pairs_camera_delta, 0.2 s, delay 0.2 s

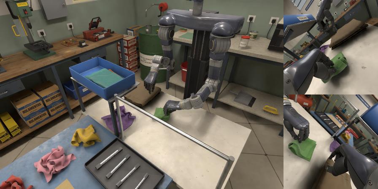R 71 -23 1242, -2 88 48, -49 41 -77, 12, tips 15 28 125, 15 66 125, 6 43 74, -10 40 66, -21 39 60. L 182 120 1177, -28 67 68, 86 50 -14, 2, tips 18 -34 124, 21 -52 126, 3 -50 126, -13 -48 121, -28 -49 110. Base. Camera 845, -5 -81 -58

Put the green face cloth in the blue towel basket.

R: position x=+0 y=+0 z=+0 thumb thumb_x=+0 thumb_y=-1 thumb_z=+0 index index_x=+0 index_y=+0 index_z=+0 middle middle_x=+0 middle_y=+0 middle_z=+0 ring ring_x=+0 ring_y=+0 ring_z=+0 little little_x=+0 little_y=+0 little_z=+0 | L: position x=-12 y=-25 z=-11 rotation rx=-2.2 ry=+2.5 rz=-3.3 grip=-2 thumb thumb_x=+3 thumb_y=-40 thumb_z=-21 index index_x=-3 index_y=+27 index_z=-14 middle middle_x=+2 middle_y=+13 middle_z=-7 ring ring_x=+0 ring_y=+1 ring_z=+0 little little_x=+0 little_y=+0 little_z=+0 | base forward=+0 left=+0 turn_left=+0.0
